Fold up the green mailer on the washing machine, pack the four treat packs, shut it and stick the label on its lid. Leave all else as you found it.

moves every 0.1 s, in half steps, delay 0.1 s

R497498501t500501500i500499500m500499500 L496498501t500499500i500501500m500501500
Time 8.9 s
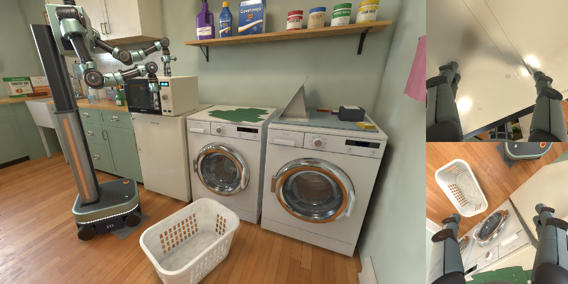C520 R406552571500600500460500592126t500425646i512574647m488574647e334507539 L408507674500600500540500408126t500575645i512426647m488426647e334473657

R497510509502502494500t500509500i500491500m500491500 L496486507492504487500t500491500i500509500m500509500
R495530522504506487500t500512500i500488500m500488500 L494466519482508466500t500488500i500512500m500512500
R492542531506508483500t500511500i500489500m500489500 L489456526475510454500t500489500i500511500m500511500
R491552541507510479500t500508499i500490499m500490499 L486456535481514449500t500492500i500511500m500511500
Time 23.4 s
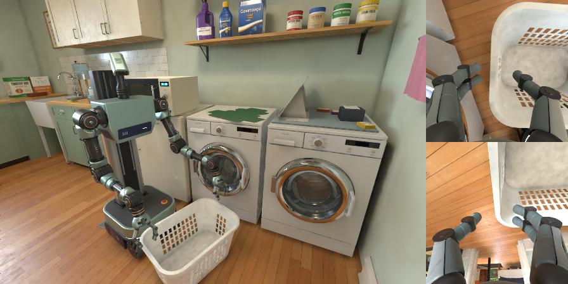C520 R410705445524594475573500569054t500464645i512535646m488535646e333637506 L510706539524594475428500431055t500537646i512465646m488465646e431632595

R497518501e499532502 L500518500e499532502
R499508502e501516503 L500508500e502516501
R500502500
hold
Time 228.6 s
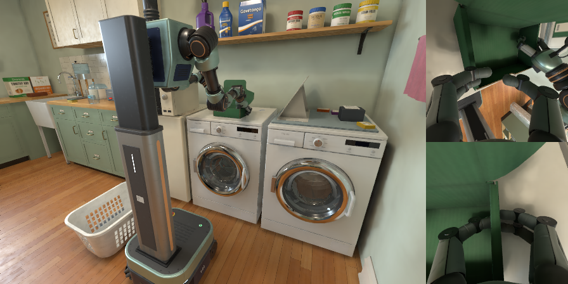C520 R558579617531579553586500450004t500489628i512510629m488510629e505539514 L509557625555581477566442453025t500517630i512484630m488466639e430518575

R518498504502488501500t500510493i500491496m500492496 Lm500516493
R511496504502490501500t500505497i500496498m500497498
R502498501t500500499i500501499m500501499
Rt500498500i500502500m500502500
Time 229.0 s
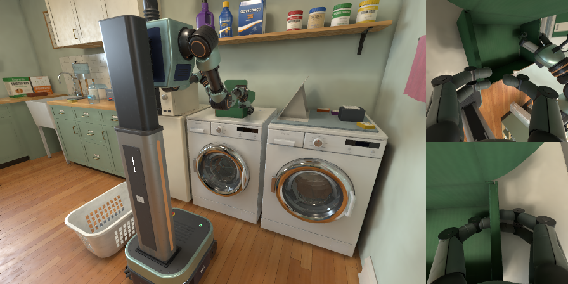C520 R561579618527579555590500457004t500488629i512510630m488510629e510538514 L510557625555580477566441453016t500517630i512484630m488483631e431518574

Rt500497500i500503500m500503500
Rt500496500i500504500m500504500
Rt500491499i500510500m500509500
Rt500492500i500508500m500507501
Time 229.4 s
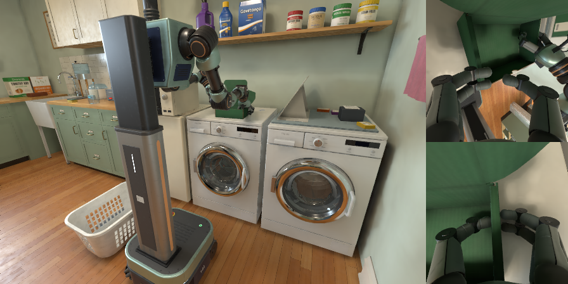C520 R561579618527579555590500457012t500484629i512514630m488514629e510538514 L509557625555580476566441453016t500517630i512484630m488484631e431518574

Rt500495500
Rm500502501
Ri500501501
hold
Rm500501500
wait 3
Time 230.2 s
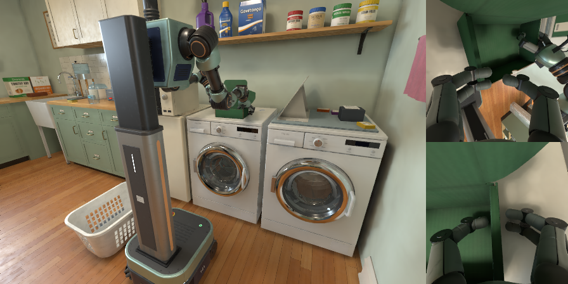C520 R561579618527579555590500456026t500478629i512521631m488521630e510538514 L509557625555580477566441453016t500517630i512484630m488484631e431518574

hold
R497496495
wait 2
R499494497499498502500t500499500i500501499m500501500
R496474492494488519500m500502500
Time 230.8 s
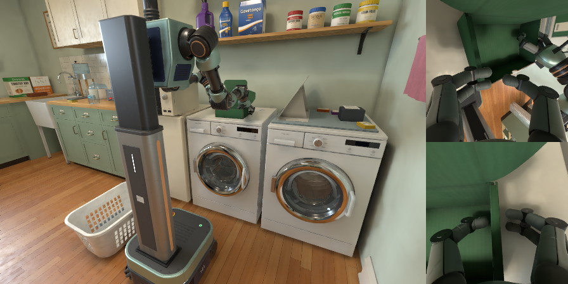C520 R561578618527579555590500457026t500478629i512521631m488521630e510538514 L509557625555580477566441453016t500517630i512484630m488484631e431518574

R492452487488480536500t500498501i500502500
R489444477482480542500
R485448468475484542500t500501500i500500501m500499500
R482448465472488539500i500499500
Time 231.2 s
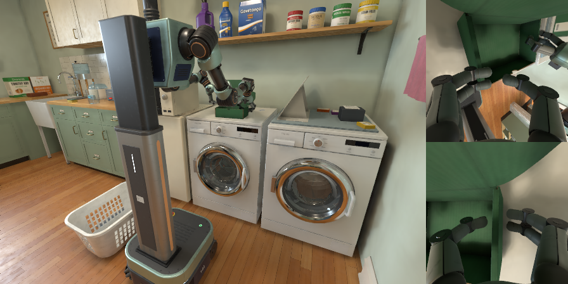C520 R559571615503587550593517466029t500476630i512523630m488523630e519532517 L510557625555580476566441453016t500517630i512484630m488484631e431518574

R478450463474492534500t500504500i500496500m500496500
R475468473478496522500t500504499i500497499m500498499
R474482483480500510500t500502500i500497500m500497500
R473490491482500504500t500503500i500496500m500496500
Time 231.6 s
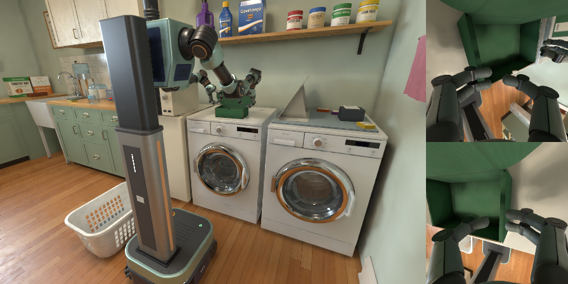C520 R554562608478592533589533467023t500479629i512520631m488520630e527524521 L510557625555580477566441453016t500517630i512484630m488484631e430518574

R475494494484500503500 L496498499
R482504496489500501500t500501499i500498499m500498499
R488520498t500506497i500494498m500495498
R494520500t500500499i500499500m500499500
